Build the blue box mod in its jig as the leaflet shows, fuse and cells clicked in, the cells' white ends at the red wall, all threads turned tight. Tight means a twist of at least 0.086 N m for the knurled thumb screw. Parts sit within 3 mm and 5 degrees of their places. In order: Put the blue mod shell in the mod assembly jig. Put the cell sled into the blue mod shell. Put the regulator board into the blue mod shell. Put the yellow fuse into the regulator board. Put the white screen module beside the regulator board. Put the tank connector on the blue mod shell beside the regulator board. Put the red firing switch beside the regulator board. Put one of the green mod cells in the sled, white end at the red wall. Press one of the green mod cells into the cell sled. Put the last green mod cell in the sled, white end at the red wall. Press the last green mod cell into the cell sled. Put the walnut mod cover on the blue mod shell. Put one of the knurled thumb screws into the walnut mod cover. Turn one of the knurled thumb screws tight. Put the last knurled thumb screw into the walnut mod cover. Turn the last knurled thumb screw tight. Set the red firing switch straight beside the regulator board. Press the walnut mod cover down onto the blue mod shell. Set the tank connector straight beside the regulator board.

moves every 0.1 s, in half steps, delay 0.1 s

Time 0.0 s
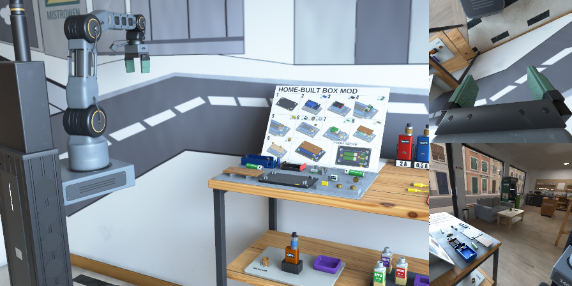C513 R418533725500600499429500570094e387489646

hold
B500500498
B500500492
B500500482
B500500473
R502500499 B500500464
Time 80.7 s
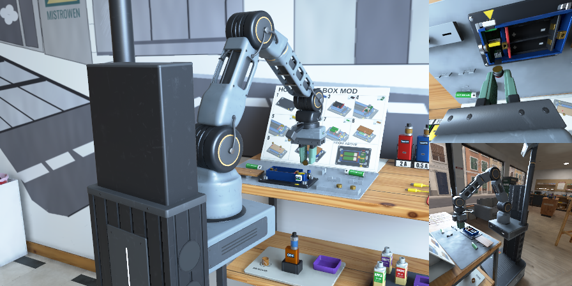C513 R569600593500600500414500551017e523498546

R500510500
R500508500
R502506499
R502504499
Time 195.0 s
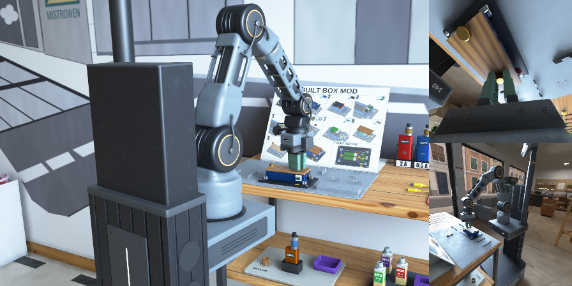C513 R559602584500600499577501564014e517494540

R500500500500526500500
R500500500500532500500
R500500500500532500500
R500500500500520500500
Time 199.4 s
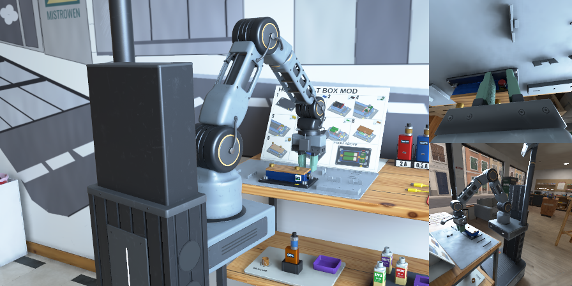C513 R569607593495600492586500449024e527501550

hold
R500502500
R500500500500500500491
R500500500
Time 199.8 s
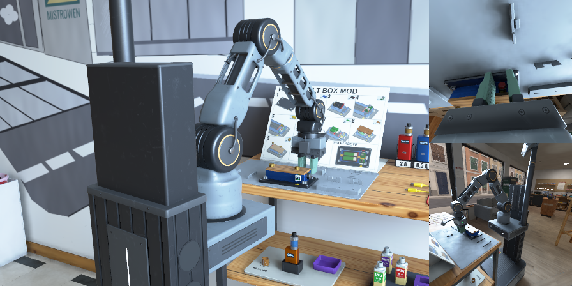C513 R569608592495600492586500449024e527502551

hold
hold
hold
hold
hold
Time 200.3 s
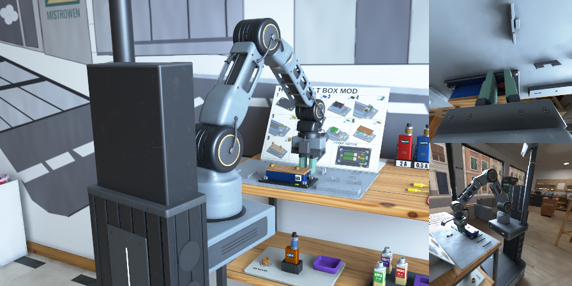C513 R569608592495600492586500449017e527502551

R500500500500500500497
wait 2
R500498500506500498500
R500498500509500496500
R500498500512500492500
R500496500513500491500
R502496499513500494500
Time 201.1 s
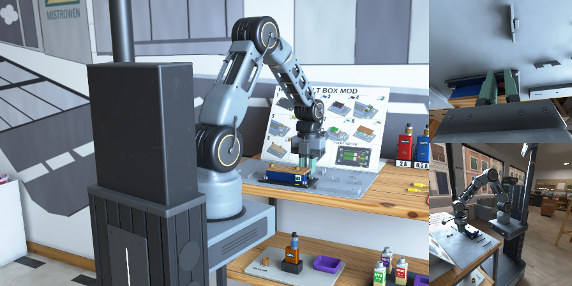C513 R569608593498600498586500449017e526500549

R503498501509500496500
R502500503505500497500
R501500504
R501500504
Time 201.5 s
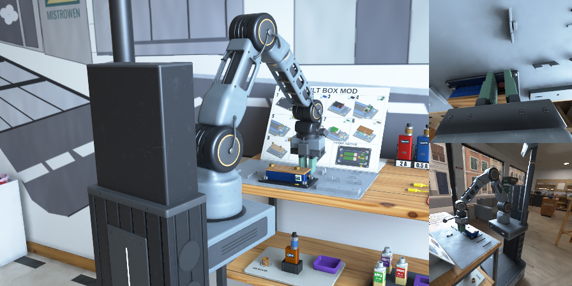C513 R569607593502600505586501449017e525499547

R502500503
R502502503
R502504503
hold
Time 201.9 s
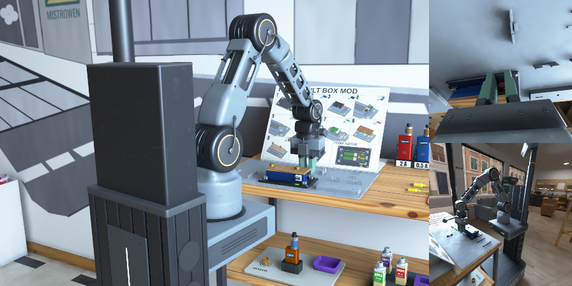C513 R569607593502600504586500449017e525499547

R501504502500500500507
hold
hold
hold
hold
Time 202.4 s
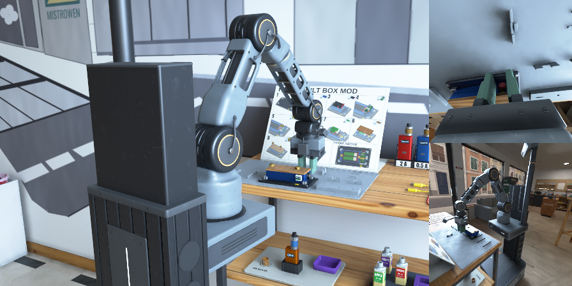C513 R569607593502600504586500448024e525499547

hold
R500492500
R500480500
R498458497
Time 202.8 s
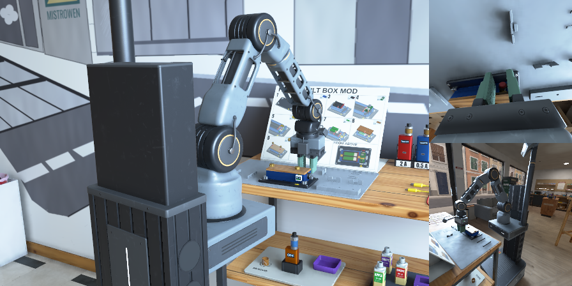C513 R569606593502600504586500449024e525499547

R498440494
R501426484
R502422474
R499428471
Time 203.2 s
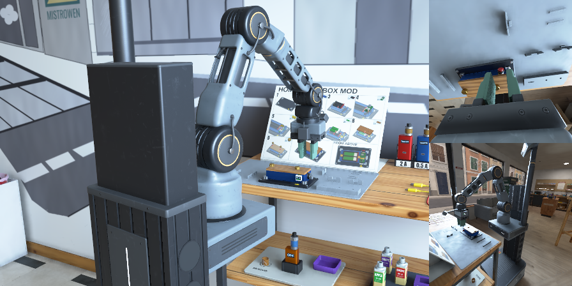C513 R569593591502600505586500449024e519495541

R501438473
R502458482
R502480492
R501494497
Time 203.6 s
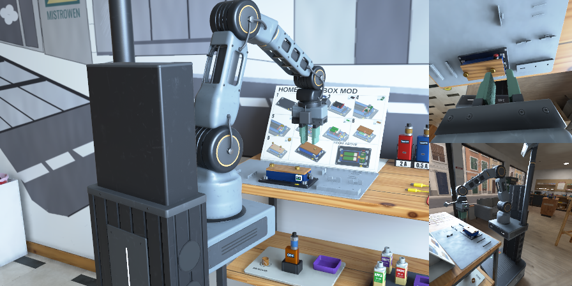C513 R569582586502600505586500449024e513492534

hold
hold
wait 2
R500500500500494500500
R500500500500484500500
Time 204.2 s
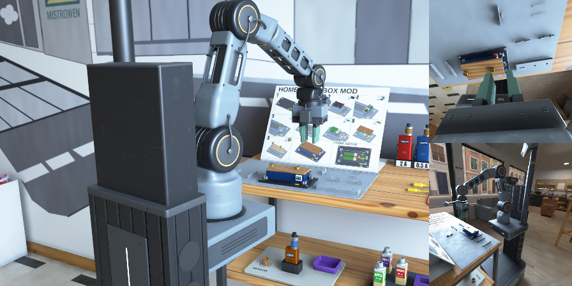C513 R569581586502600504586500449024e513491534

R501500497498462501500
R502500496498440501500
R501500494498420501500
R501500494497410499500
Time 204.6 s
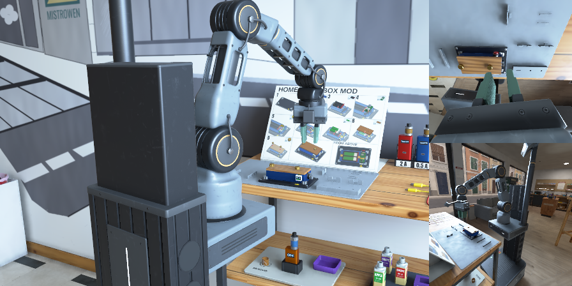C513 R570581585500600504596501474024e513492534

R503500493497402499500
R503502493497402499500
R503502493497402499500
R503500493499402498500
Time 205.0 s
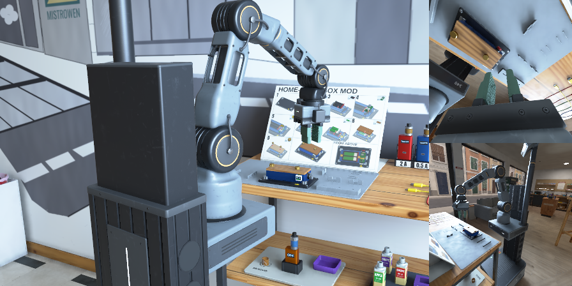C513 R570581584498600502591501542024e514492534

R503498493499402498500
R503500493498404497500
R503500493499402496500
R503500493501402497500
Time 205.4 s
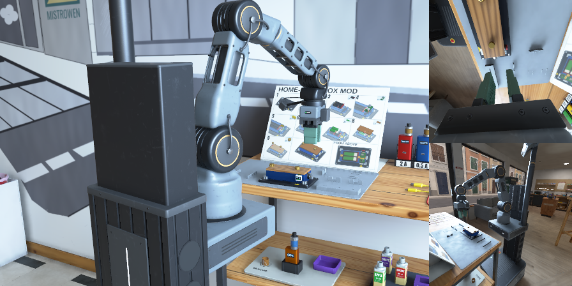C513 R570581582499600500541501591024e514492534

R503500493501402497500
R504500495501404497500
R502500496501404497500
R501500494501402497500
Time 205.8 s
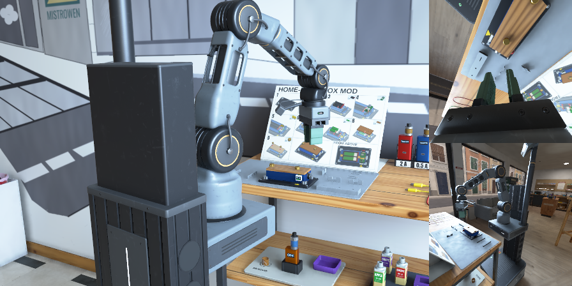C513 R571581581501600500469500595024e513491533

R503500493503402498500
R504500495503404498500
R502500496502402499500
R501500494502402499500
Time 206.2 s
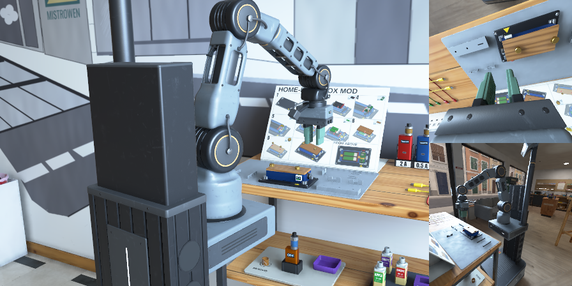C513 R572581580501600503414499551024e513491532

R500500493504402499500
R500500493504402499500
R501502494503402501500
R501506494503404501500
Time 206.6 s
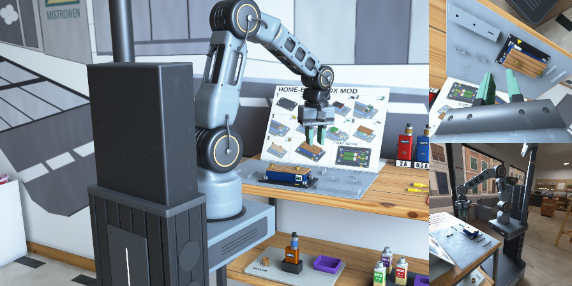C513 R572581579498600506402499481024e513491531

R501524494503408501500
R501544494501418502500
R501558497501440502500
R501562497501462502500
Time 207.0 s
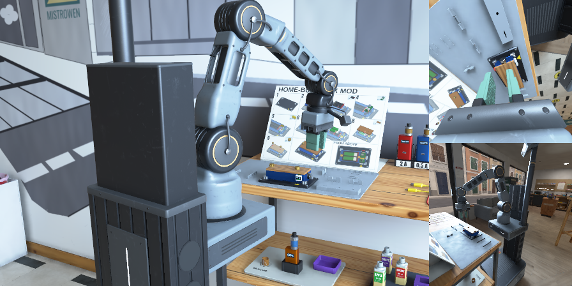C513 R572586578493600505435499424024e516492533

R501554497500482500500
R500546500
R500534500
R500522500
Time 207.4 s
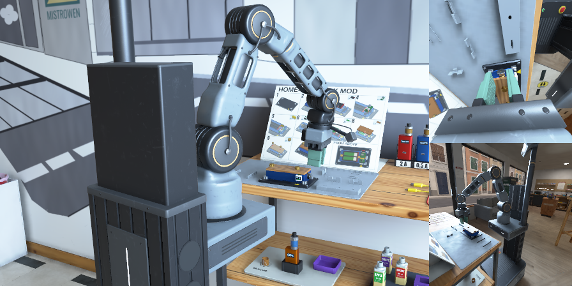C513 R572598577491600504449499414024e522495537

R500510500
R500504500
R500502500
hold
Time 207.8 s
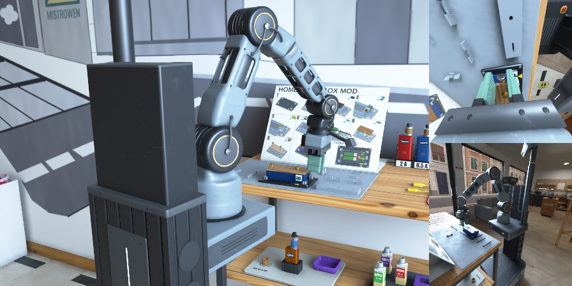C513 R572601577492600504449499414024e524496538

hold
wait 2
R500506500
R498514501
R497524502500498500500
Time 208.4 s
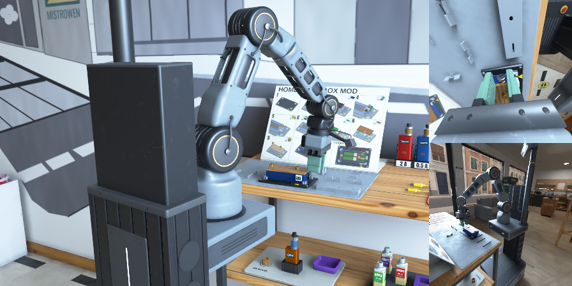C513 R572602577492600504449499414024e524496538

R497530502
R498526501
R500514500
R500504500
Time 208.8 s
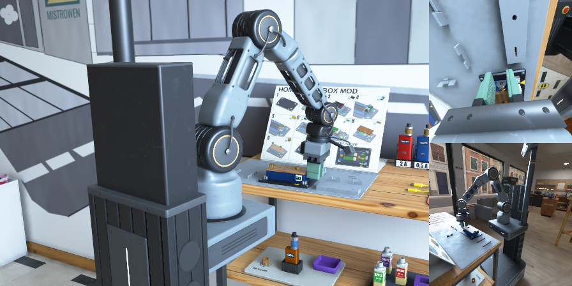C513 R571607578492600504450499414024e527498541

hold
R500500500500500500494
hold
hold
hold
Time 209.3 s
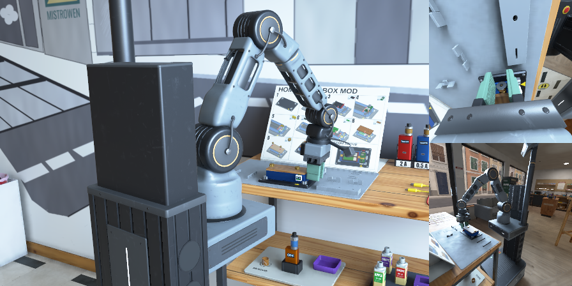C513 R571608578492600504450499414021e527498541

hold
hold
R500500500498500494497
R500498500495500489500
R499498498493500486500
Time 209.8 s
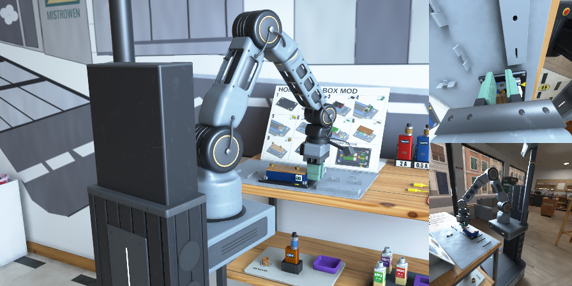C513 R571608577495600503450500414020e527498541

R500496500493500486500
R502498499493500490500
R503498498
R503500498499500498500
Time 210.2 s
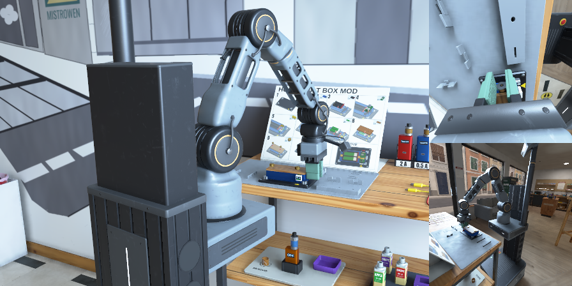C513 R571607577503600498450499414020e524497541

R503500498
R505502497
hold
R503504498
R502504499500500500507
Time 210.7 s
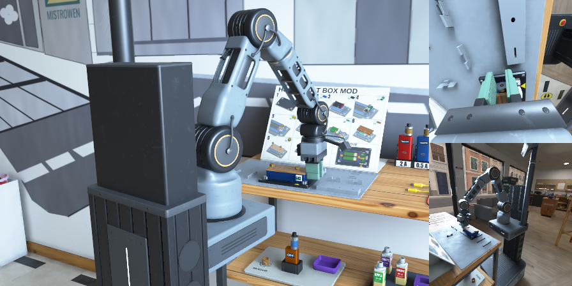C513 R571607577503600498450500414020e524497541

hold
hold
hold
hold
hold
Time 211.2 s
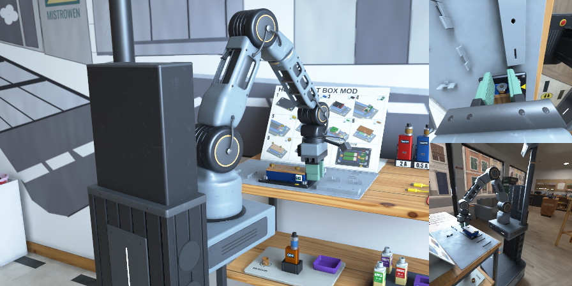C513 R572608577503600498450500414027e524497541

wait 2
R500490500
R498476501
R498456501
R496440501
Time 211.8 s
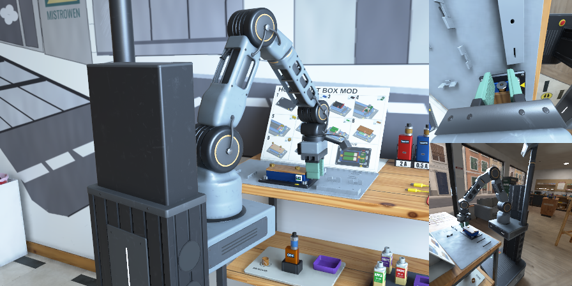C513 R572606577503600498450500414027e523496540

R484428499
R474424498
R470428499
R473438499
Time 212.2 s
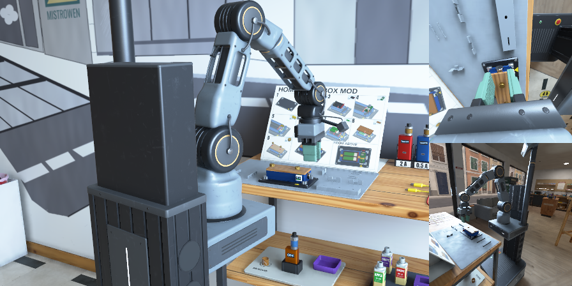C513 R569591577503600498450500414027e514492534

R483462500
R492482498
R497494499
hold
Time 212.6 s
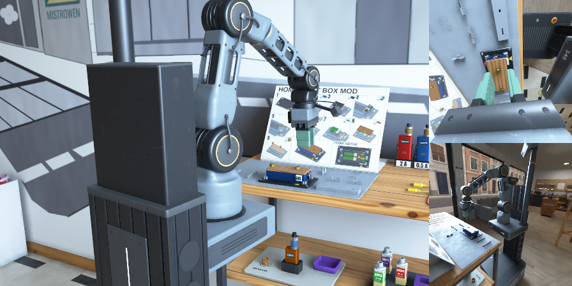C513 R565582577503600498450500414027e508490529

hold
hold
hold
hold
